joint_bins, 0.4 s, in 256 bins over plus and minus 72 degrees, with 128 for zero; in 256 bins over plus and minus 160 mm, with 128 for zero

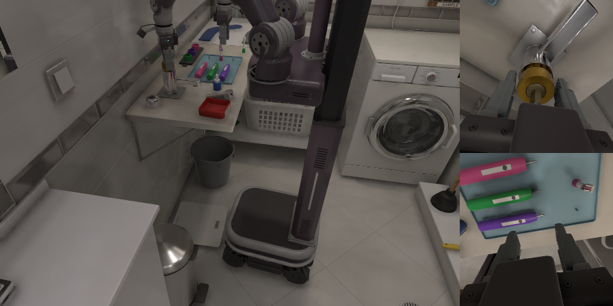R joints 20 4 37 108 0 31 -25, 356 -295 1005, 0 0 -100, 10 -99 0, 54. L joints -23 37 21 74 0 47 -123, 496 5 987, 0 0 -100, -55 84 0, 57. Torso joints 765. Base. Camera -89 1100 1491, 23 -76 -62, -96 -29 1

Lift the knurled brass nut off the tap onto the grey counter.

128 128 128 128 128 128 128 146 128 128 128 128 128 128 94 21 128 128 128 128
